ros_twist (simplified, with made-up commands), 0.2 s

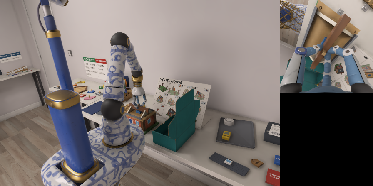R 423 177 948, -7 0 -100, 100 0 -7, 10, tips 0 -19 146, 6 8 142, -6 8 142. Base. Camera -446 -671 1548, 67 64 -38, 65 -75 -10

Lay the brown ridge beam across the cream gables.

twist: {linear: {x: 0.000, y: 0.000, z: 0.000}, angular: {x: 0.00, y: 0.00, z: 0.00}}
gripper: {position: 0.000}
thumb: {thumb_x: 0.000, thumb_y: -0.021, thumb_z: 0.014}
index: {index_x: 0.007, index_y: 0.012, index_z: 0.006}
middle: {middle_x: -0.008, middle_y: 0.012, middle_z: 0.007}
cmd_vel: {linear: {x: 0.000, y: 0.000}, angular: {z: 0.00}}
